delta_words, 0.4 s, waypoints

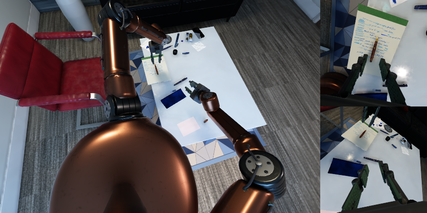R 207 781 455, -17 68 72, 52 -56 65, 34. L -18 887 747, 1 100 -1, 96 0 26, 40. Camera 1449, 1 93 37, 100 -1 0

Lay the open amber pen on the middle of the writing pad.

done
